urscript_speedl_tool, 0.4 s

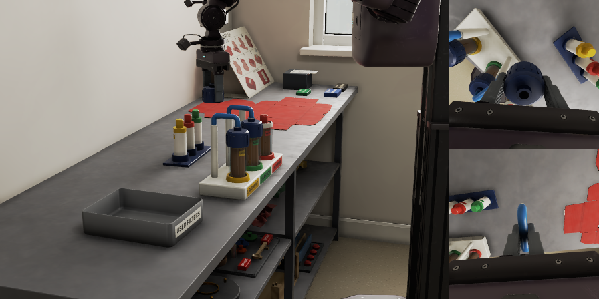R -38 281 2201, 0 100 0, 36 0 93, 11. L -35 358 1813, 0 100 0, -45 1 89, 57. Base. Camera 582, 0 27 96, 100 1 0

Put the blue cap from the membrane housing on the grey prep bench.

speedl(in_tool([0.000, 0.001, 0.000, 0.00, 0.00, 0.00]), a=5) # right
rq_move(254) # right
speedl(in_tool([0.173, 0.030, 0.100, 0.01, 0.00, 0.48]), a=5) # left
rq_move(146) # left
set_base([0.000, 0.000, 0.000])
